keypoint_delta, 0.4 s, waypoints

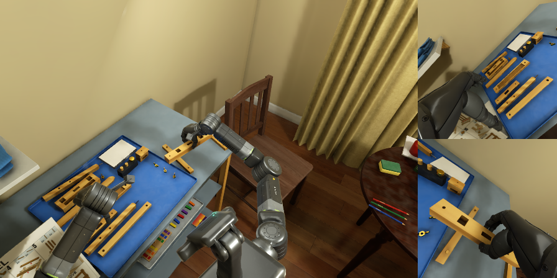R -16 1032 964, 1 100 0, -70 1 71, 30, tips 16 25 125, 23 70 125, 6 70 125, -10 42 56, -22 42 51. L -300 881 512, 0 100 0, 71 0 -71, 96, tips 15 12 123, 21 -106 124, 4 -106 125, -13 -107 122, -28 -104 102. Base. Camera 1137, 5 72 70, 100 -7 0

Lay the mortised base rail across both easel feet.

R530506566488500511510499491t503531489i498484496m500484494r500500500l500500500 L500500500500501500500501500
